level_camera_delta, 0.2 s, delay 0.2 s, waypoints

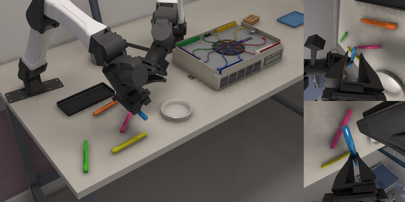R -62 742 961, 40 91 8, 76 -38 52, 14. L -85 711 1042, -47 66 -59, 50 75 45, 34. Camera 822, -1 60 80, 100 2 0

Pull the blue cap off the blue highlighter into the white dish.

R500500501500500500490 L500505495501500499500
